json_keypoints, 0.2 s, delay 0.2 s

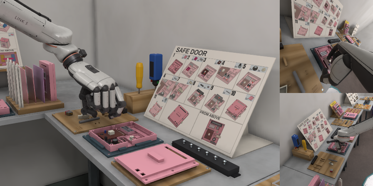R 404 -414 43, -3 -4 -100, -41 -91 5, 24, tips 23 35 155, 23 99 157, 9 61 105, -15 57 94, -31 56 84. Base. Camera -509 -517 362, 97 -2 -25, -2 -100 1
{"arm": {"points": [407.3, -409.1, 163.1, 412.7, -393.8, 42.2, 394.7, -433.7, 44.3], "thumb": [23.2, 35.1, 155.0], "index": [23.5, 98.8, 156.8], "middle": [9.2, 61.5, 105.3], "ring": [-14.5, 57.5, 93.6], "little": [-30.8, 55.7, 84.2]}, "base": [0.0, 0.0, 0.000]}

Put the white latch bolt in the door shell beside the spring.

{"arm": {"points": [480.0, -342.9, 162.2, 479.6, -330.2, 40.8, 483.3, -374.3, 44.3], "thumb": [23.5, 34.4, 155.7], "index": [23.4, 98.8, 156.7], "middle": [9.2, 61.5, 105.4], "ring": [-14.7, 57.7, 93.6], "little": [-30.4, 55.6, 84.3]}, "base": [0.0, 0.1, 0.000]}
